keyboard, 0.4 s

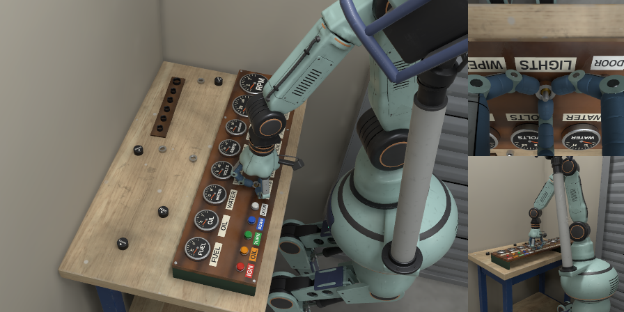R 109 1025 790, 0 100 0, -68 0 -73, 16, tips 0 -17 131, 13 8 132, -14 8 131. Camera 1084, 4 75 66, 100 -5 0

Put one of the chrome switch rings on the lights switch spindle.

> a18 r30 w15 z20 thumb 0 -13 2 index 14 8 3 middle -13 7 3
